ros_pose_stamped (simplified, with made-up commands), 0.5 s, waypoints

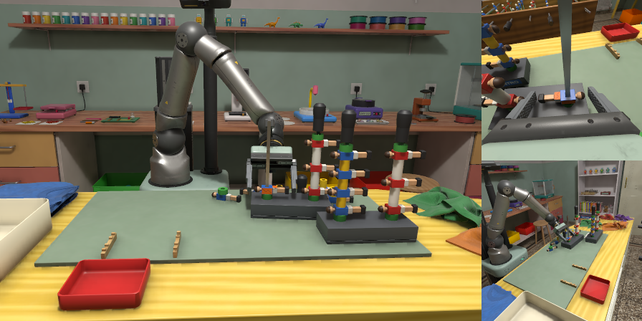R 481 318 79, 81 -8 -58, -11 -99 0, 103. Base. Camera 1364 186 393, -96 6 -27, 6 100 1
pose: {position: {x: 0.4809, y: 0.3179, z: 0.0790}, orientation: {x: 0.887, y: -0.048, z: 0.459, w: 0.023}}
gripper: {position: 0.1026}
base: {forward: 0.0000, left: 0.0000, turn_left: 0.000}

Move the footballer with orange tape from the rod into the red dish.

pose: {position: {x: 0.4805, y: 0.3180, z: 0.0793}, orientation: {x: 0.886, y: -0.048, z: 0.460, w: 0.023}}
gripper: {position: 0.0496}
base: {forward: 0.0000, left: 0.0001, turn_left: 0.000}
